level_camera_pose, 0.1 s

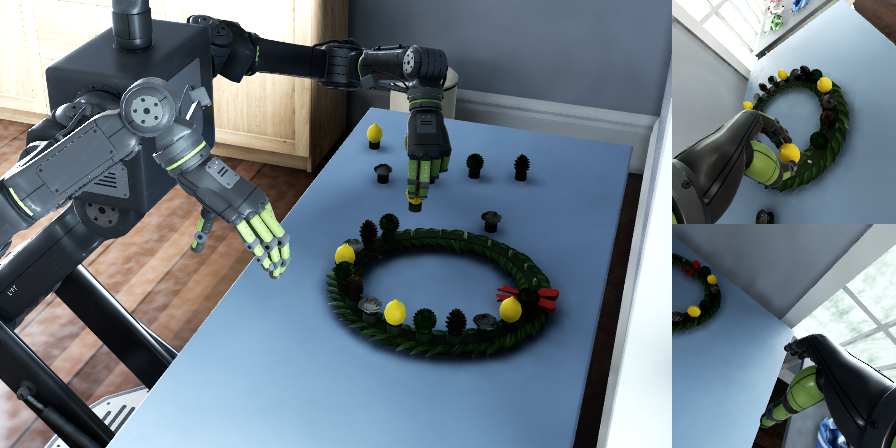R -114 699 1137, 0 100 0, 95 0 -31, 96, tips 15 -12 123, 21 106 124, 4 106 125, -13 107 122, -28 104 102. L 159 872 1654, 0 100 -1, -2 1 100, 24, tips 15 -26 124, 24 -66 125, 6 -66 125, -11 -43 56, -22 -42 51. Base. Camera 1775, 1 50 87, 100 -2 0
R471675534500600500595500469096t500500500i500500500m500500500r500500500l500500500 L540718663500600499498501600024t500500500i500500500m500500500r500500500l500500500 B500500500

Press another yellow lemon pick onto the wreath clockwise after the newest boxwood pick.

L540718663500600499498501600009t501483495i499507498m500510496l501501501
